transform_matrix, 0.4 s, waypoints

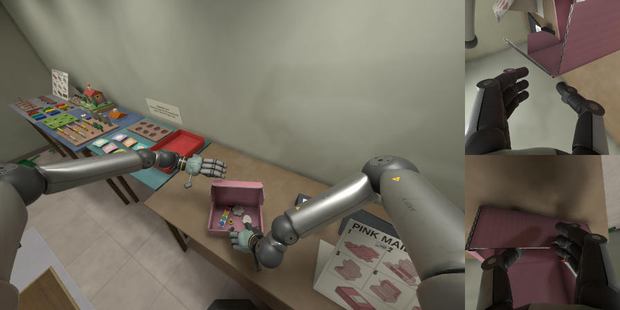R 408 -35 62, 54 29 -79, -39 92 7, 45, tips 0 -32 145, 23 30 146, 0 31 147, -23 29 146. L 584 52 232, -3 -94 -34, 39 30 -87, 46, tips 0 33 145, 23 -31 146, 0 -31 146, -23 -31 146. Base. Head 0 41. Camera 138 0 732, 75 0 -66, 0 -100 0
right matrix: -0.747 -0.389 0.539 0.408 -0.269 0.919 0.289 -0.035 -0.607 0.071 -0.791 0.062; gripper: 0.045; thumb: 0.000 -0.032 0.145; index: 0.023 0.030 0.146; middle: 0.000 0.031 0.147; ring: -0.023 0.029 0.146
left matrix: -0.919 0.393 -0.029 0.584 0.160 0.305 -0.939 0.052 -0.361 -0.867 -0.343 0.232; gripper: 0.046; thumb: 0.000 0.033 0.145; index: 0.023 -0.031 0.146; middle: 0.000 -0.031 0.146; ring: -0.023 -0.031 0.146
base: 0.000 0.000 0.000
head: 0.000 0.722

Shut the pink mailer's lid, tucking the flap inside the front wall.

right matrix: -0.750 -0.389 0.535 0.407 -0.277 0.919 0.280 -0.036 -0.601 0.061 -0.797 0.055; gripper: 0.043; thumb: 0.000 -0.031 0.145; index: 0.023 0.031 0.146; middle: 0.000 0.030 0.147; ring: -0.023 0.033 0.148
left matrix: -0.919 0.393 -0.029 0.584 0.160 0.305 -0.939 0.052 -0.360 -0.868 -0.343 0.232; thumb: 0.000 0.034 0.145; ring: -0.023 -0.032 0.146
head: 0.000 0.724
